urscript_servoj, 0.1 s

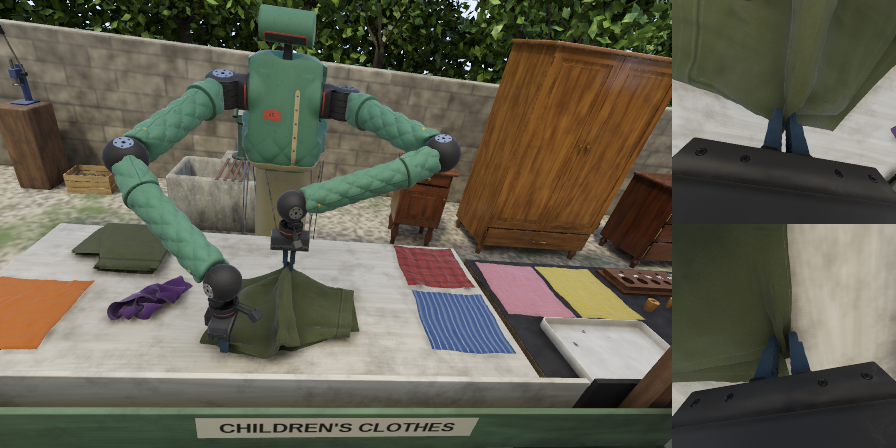R joints 76 23 -98 69 82 -73 -37, 922 -92 817, 0 0 -100, 100 -9 0, 15. L joints 87 33 -106 107 82 -74 76, 710 58 924, 0 0 -100, 1 -100 0, 7. Torso joints 764. Base. Camera 1568 56 1565, -86 13 -48, 8 99 12
servoj([1.3304, 0.4048, -1.7135, 1.2107, 1.4316, -1.2692, -0.6388]) # right
rq_move(221) # right
servoj([1.5271, 0.5839, -1.8524, 1.8729, 1.4331, -1.2897, 1.3235]) # left
rq_move(239) # left
set_torso([0.764])
set_base([0.000, 0.000, 0.0000])

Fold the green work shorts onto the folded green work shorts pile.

servoj([1.3299, 0.4125, -1.7138, 1.2264, 1.4285, -1.2699, -0.6316]) # right
rq_move(237) # right
rq_move(238) # left
set_base([0.000, 0.000, -0.0001])
